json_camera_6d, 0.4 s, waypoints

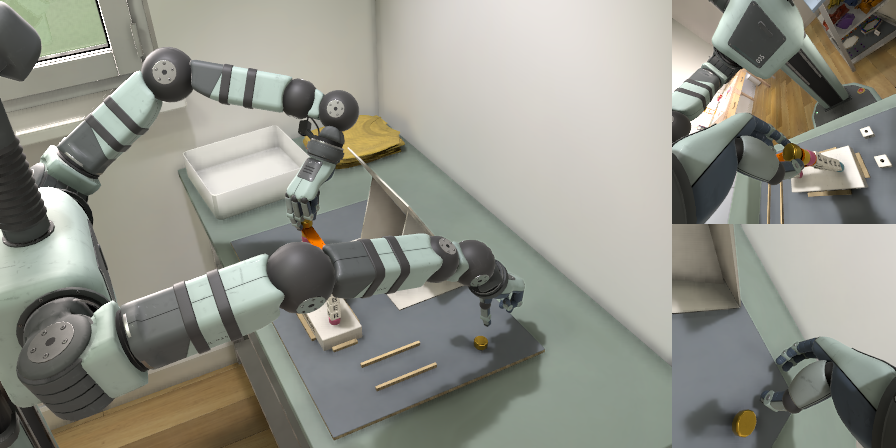R 283 156 1151, 7 81 58, 76 -42 50, 39, tips 12 13 105, 20 65 105, 5 65 105, -8 34 55. L -54 -8 1172, 7 81 58, 63 -49 60, 11, tips 13 -23 104, 13 -57 106, 5 -37 58, -8 -35 51. Base. Camera 1629, -7 -81 -58
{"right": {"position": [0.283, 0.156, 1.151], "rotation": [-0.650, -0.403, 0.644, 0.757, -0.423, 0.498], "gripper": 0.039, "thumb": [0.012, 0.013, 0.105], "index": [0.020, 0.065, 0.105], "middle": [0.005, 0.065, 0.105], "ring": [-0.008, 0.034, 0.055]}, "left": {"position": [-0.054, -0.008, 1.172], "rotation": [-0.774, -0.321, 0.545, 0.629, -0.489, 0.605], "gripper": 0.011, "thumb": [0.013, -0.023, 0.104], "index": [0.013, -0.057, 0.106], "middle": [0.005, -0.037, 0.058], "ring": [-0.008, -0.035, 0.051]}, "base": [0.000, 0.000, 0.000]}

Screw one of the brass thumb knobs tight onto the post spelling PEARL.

{"right": {"position": [0.283, 0.156, 1.150], "rotation": [-0.650, -0.404, 0.644, 0.757, -0.423, 0.498], "gripper": 0.039, "thumb": [0.012, 0.013, 0.105], "index": [0.020, 0.065, 0.105], "middle": [0.005, 0.065, 0.105], "ring": [-0.008, 0.034, 0.055]}, "left": {"position": [-0.054, -0.007, 1.171], "rotation": [-0.099, -0.570, 0.815, 0.993, -0.115, 0.041], "gripper": 0.000, "thumb": [0.014, -0.027, 0.104], "index": [0.014, -0.052, 0.105], "middle": [0.005, -0.037, 0.058], "ring": [-0.008, -0.035, 0.051]}, "base": [0.000, 0.000, 0.000]}
